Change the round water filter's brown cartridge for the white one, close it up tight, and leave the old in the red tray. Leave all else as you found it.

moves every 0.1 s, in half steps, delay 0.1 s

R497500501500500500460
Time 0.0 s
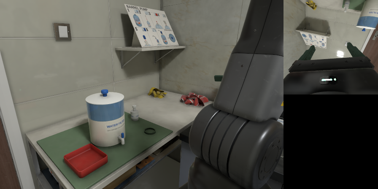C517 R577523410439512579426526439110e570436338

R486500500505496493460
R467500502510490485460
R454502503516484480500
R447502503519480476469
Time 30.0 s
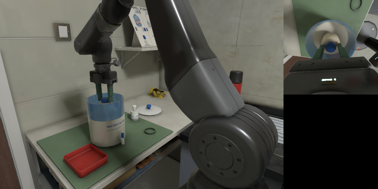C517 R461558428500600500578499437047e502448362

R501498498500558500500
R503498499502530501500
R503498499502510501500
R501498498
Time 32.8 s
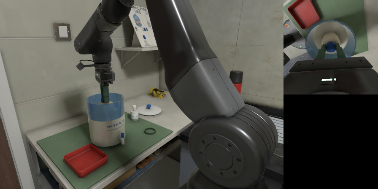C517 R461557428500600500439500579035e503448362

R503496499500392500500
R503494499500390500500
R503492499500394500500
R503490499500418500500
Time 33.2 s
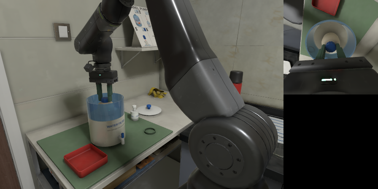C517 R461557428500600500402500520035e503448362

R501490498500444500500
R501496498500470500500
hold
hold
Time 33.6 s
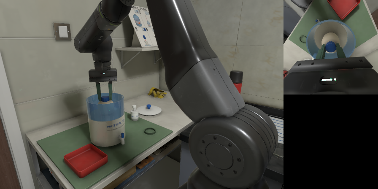C517 R461556428500600499401500484035e503448362

R501480498
R501460498
R501448498
R498442499500502500500
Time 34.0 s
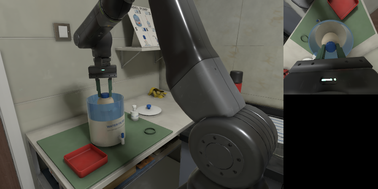C517 R461551428500600500401500484035e504446360

R487438498500512500500
R470438494500524500500
R445446489500532500500
R425460485500536500500
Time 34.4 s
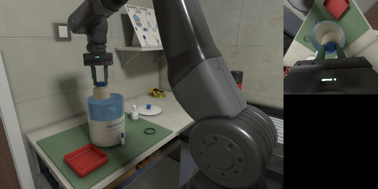C517 R456538427500600500400500496035e506444357

R412478483500538500500
R408490483500538500500
R408502483500538500500
R410512482502538501500
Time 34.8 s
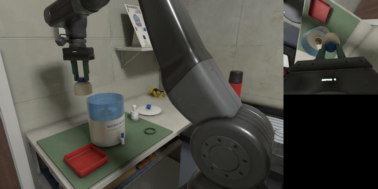C517 R434534424501600500404501528035e494450358

R412522483502538501500
R415532483499538502500
R421546484499538502500
R429556487500538500500
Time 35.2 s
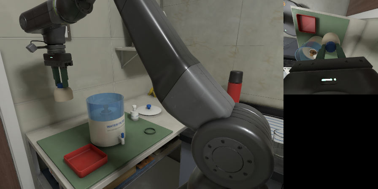C517 R415542420500600499416501554035e481460360

R444568490502538501500
R460578492502538501500
R480586494500538500500
R494590498499538502500
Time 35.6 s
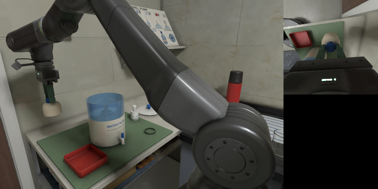C517 R405559419501600500435501576035e472469362

R501592498499538502500
R503590499500538500500
R503586499502534501500
R503576499502528501500
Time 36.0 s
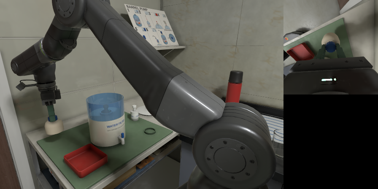C517 R405579419500600500459500591035e467477365

R504556498500518500500
R503538499
R503524499
R503518499
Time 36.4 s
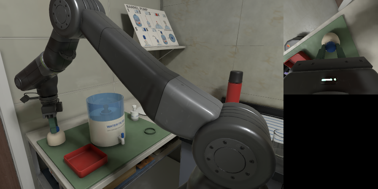C517 R405589419500600500466500594035e464481366

R503510499
hold
hold
R503504499500500500521
R503502499
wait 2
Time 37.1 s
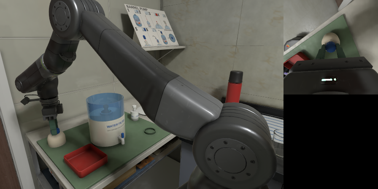C517 R405590419500600500466500594035e464482366

hold
hold
hold
hold
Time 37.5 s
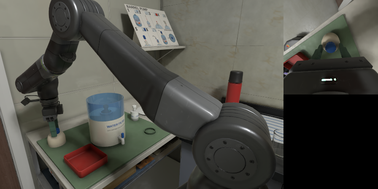C517 R405590419500600500466500594056e464482366

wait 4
R503496499
hold
hold
hold
R502480501
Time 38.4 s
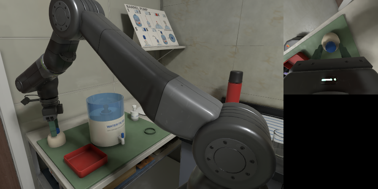C517 R405590419500600500466500594056e464482366

R502460501
R503446499501502503500
R503442499501508506500
R502428501500518510500
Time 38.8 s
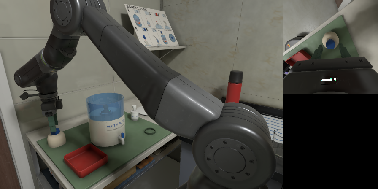C517 R405582419499600500467500594056e467476365

R504418501501526516500
R519414504503528517500
R535416505502530518500
R553426507502532518500
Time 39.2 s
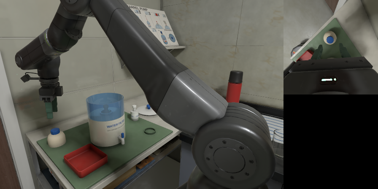C517 R408565419488599503486495599056e478463361

R568436508502532518500
R578446507502532518500
R584454509502532518500
R588464510502532518500
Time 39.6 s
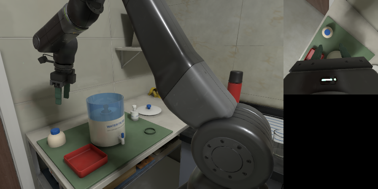C517 R422552421476597509511494599056e495449355

R590472511502532518500
R592478510502532518500
R592484510502532518500
R594492509503532517500
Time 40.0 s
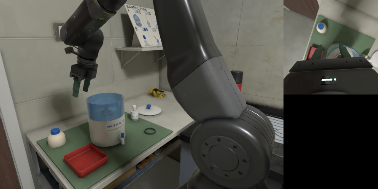C517 R442546423465592518536495593056e511440350

R592500510503530517500
R581508510503528517500
R568514508503522514500
R544520503501512506500
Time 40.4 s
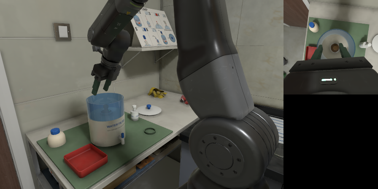C517 R460547425459587528555499583056e521437346

R523518501
R507512500500502500500
hold
hold
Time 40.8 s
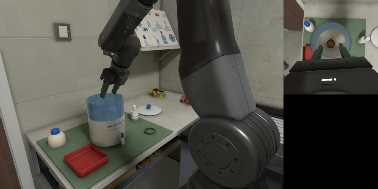C517 R465550426458586530559500581056e521437347

hold
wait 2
R498500499
hold
hold
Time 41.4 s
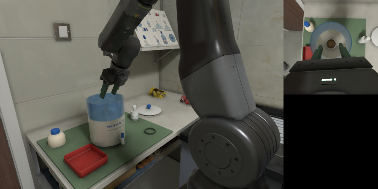C517 R464550425458586530559500581056e521437347

hold
R497514501
R492530504
R489544509
R486550510
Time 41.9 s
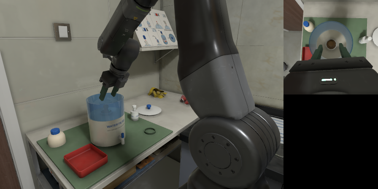C517 R463555426458586530559500581056e517439351

R488546506
R491534506
R495524504
R496518502
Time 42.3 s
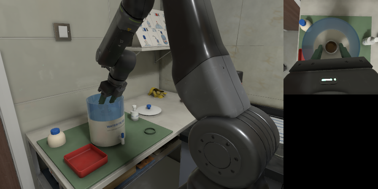C517 R460564428458586530559500581056e511443357

R497508501
R500502500
hold
R501498498500500500460
R501498498500500500460
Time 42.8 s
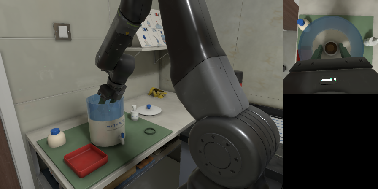C517 R460566429458586530559500581056e510443358

R501498498500500500460
hold
R501498498500500500460
R501498498500500500471
hold
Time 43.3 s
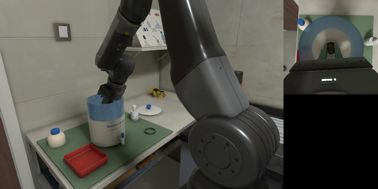C517 R460566429459586530559500581022e510443358

hold
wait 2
R501480498
R501462498
R503450499
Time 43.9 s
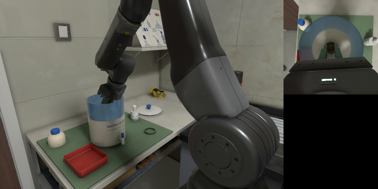C517 R460563429459586530559500581022e512442356

R503448499
R501448498
R499446497
R501440496502496501500
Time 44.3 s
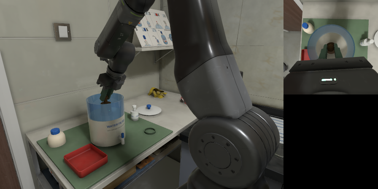C517 R460553429459586530559500581022e517438350

R500432490502490501500
R495424472500486500500
R487422452500482500500
R480438430500480500500
